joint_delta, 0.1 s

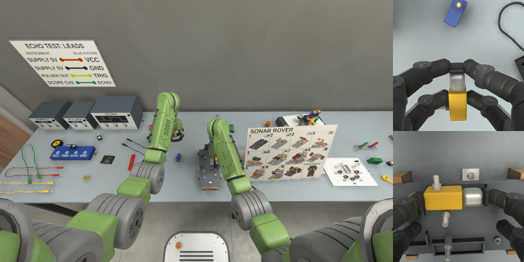R joints -14 -5 51 55 133 130 -33, 497 -93 861, -4 -1 -100, -100 -1 4, 59, tips 18 -38 147, 18 37 148, -18 50 147, -18 -50 147. L joints -9 31 11 69 124 143 49, 600 118 922, 0 0 -100, -11 99 0, 10, tips 18 11 146, 18 -15 146, -18 -15 146, -18 14 146. Torso joints 763. Base. Head 0 52. Camera 110 0 1603, 62 0 -79, 0 -100 0

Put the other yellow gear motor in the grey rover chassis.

R501500495505510491506485t500513498i500484497m500500500r500500500 L500500500500500500500490t500483492i500525487m500523489r500478490 B500500500
